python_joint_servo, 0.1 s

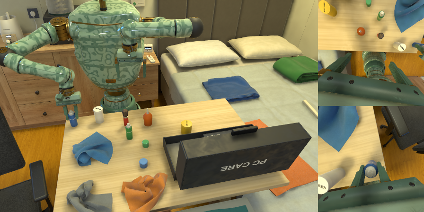R joints 90 44 -101 123 -148 89 -131, 449 -157 56, 26 4 -97, 17 -99 1, 34. L joints 119 42 -92 126 -109 110 -132, 385 144 252, 1 -1 -100, -1 -100 1, 110. Torso joints 273. Base. Camera 1397 232 811, -80 3 -59, 4 100 0
right.servo_j([1.570, 0.771, -1.768, 2.143, -2.576, 1.549, -2.293])
right.gripper.move(0.034)
left.servo_j([2.069, 0.730, -1.602, 2.195, -1.898, 1.914, -2.306])
left.gripper.move(0.110)
torso.move(0.273)
base.move(0.000, 0.000, 0.000)

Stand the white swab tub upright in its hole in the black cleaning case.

right.servo_j([1.615, 0.787, -1.751, 2.167, -2.533, 1.577, -2.315])
right.gripper.move(0.029)
left.servo_j([2.048, 0.679, -1.605, 2.206, -1.944, 1.872, -2.270])
left.gripper.move(0.102)
